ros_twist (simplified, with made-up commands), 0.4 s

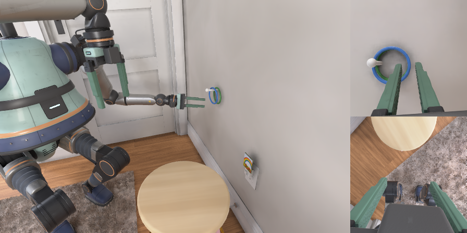R 409 43 779, 0 0 -100, 0 -100 0, 80. L 452 559 560, 93 37 -8, 2 -27 -96, 24. Camera 816 -277 960, -48 74 -46, 85 51 -7

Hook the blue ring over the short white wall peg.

right_twist: {linear: {x: 0.000, y: 0.000, z: 0.000}, angular: {x: 0.00, y: 0.00, z: 0.00}}
right_gripper: {position: 0.080}
left_twist: {linear: {x: -0.167, y: -0.110, z: 0.002}, angular: {x: 0.00, y: 0.00, z: 0.02}}
left_gripper: {position: 0.036}
